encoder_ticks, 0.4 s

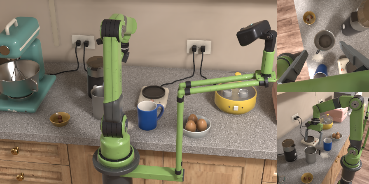R joints 0 4 112 0 80 54, 299 83 189, -2 36 -93, 100 6 0, 104. Camera -1269 -299 1076, 85 14 -51, 15 -99 -2
2054,2088,3317,2048,2964,2662,104

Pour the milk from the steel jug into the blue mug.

2077,2053,3451,2207,2780,2805,104
